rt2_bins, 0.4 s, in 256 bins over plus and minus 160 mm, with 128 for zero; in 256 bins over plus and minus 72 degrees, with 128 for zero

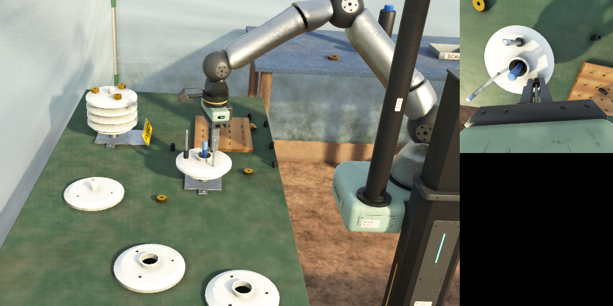R 83 567 93, 0 0 -100, 96 28 0, 13. Base. Camera -1235 608 774, 88 -6 -47, -3 -100 6

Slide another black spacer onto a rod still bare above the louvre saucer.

0 128 128 128 128 128 128 195 128 128 128
